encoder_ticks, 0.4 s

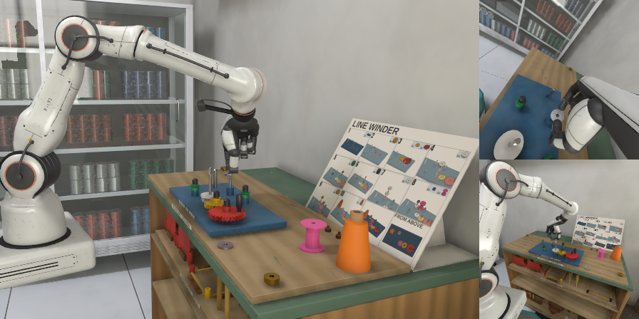R joints 31 17 92 11 91 -132, 569 -149 102, 0 0 -100, 45 89 0, 14, tips 24 42 155, 24 91 156, 9 63 93, -14 60 83, -31 58 75. Torso joints 290. Base. Camera -91 -1173 389, 55 81 -20, 83 -56 2
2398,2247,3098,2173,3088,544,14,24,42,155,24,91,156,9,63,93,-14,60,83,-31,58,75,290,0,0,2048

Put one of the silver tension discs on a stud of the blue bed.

2398,2249,3102,2177,3083,542,0,24,45,154,25,87,155,9,63,93,-14,60,82,-30,58,75,290,0,0,2048
